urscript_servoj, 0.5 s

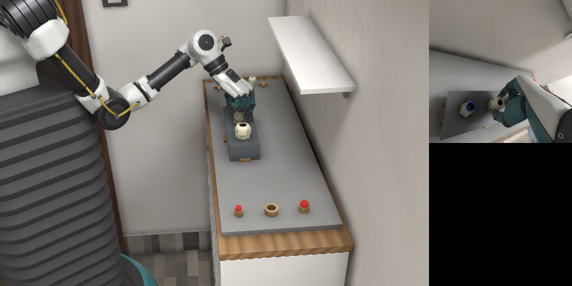R joints 21 -3 92 -36 -94 58, 495 -303 100, 1 1 -100, 41 -91 0, 15, tips 14 25 124, 16 67 125, 7 43 67, -10 40 59, -21 40 53. Torso joints 440. Base. Camera -263 -1285 796, 47 70 -54, 81 -58 -3
servoj([0.3711, -0.0549, 1.5991, -0.6301, -1.6434, 1.0067])
rq_move(216)
set_thumb([0.014, 0.025, 0.124])
set_index([0.016, 0.067, 0.125])
set_middle([0.007, 0.043, 0.067])
set_ring([-0.010, 0.040, 0.059])
set_little([-0.021, 0.040, 0.053])
set_torso([0.440])
set_base([0.000, 0.000, 0.0000])

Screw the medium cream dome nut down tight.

servoj([0.4025, -0.0701, 1.5420, -0.6901, -1.6860, 1.1131])
rq_move(202)
set_thumb([0.015, 0.021, 0.124])
set_index([0.016, 0.072, 0.125])
set_base([0.000, 0.000, 0.0002])
